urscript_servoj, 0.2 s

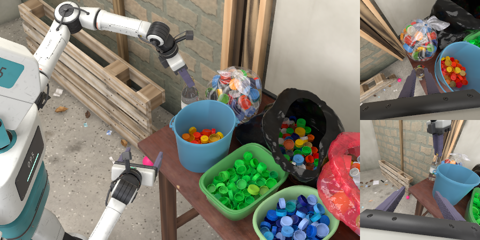R joints 46 4 -57 95 -113 54 -23, 410 241 147, 3 90 -43, 100 -4 0, 96. L joints -29 111 28 90 -87 70 42, 514 543 208, 35 19 -92, 48 -88 0, 26. Torso joints 278. Camera 712 -968 1654, -10 67 -74, 99 15 0
servoj([0.8048, 0.0632, -0.9915, 1.6624, -1.9744, 0.9390, -0.4059]) # right
rq_move(63) # right
servoj([-0.5026, 1.9423, 0.4950, 1.5706, -1.5144, 1.2153, 0.7307]) # left
rq_move(203) # left
set_torso([0.278])

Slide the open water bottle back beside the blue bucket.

servoj([0.8045, 0.0632, -0.9916, 1.6624, -1.9737, 0.9387, -0.4070]) # right
servoj([-0.5089, 1.9390, 0.4860, 1.5852, -1.5332, 1.1970, 0.7461]) # left
rq_move(207) # left
